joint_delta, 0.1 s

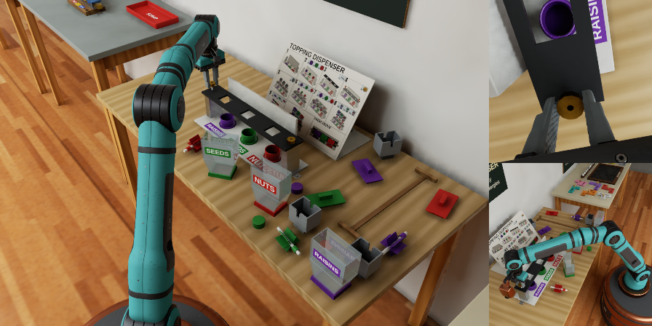R joints -47 29 67 0 84 -47, 667 646 155, 0 0 -100, -100 -6 0, 27. Base. Camera -52 -683 1000, 41 65 -64, 82 -56 -4

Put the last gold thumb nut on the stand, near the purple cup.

R500501505500494500473 B500500500
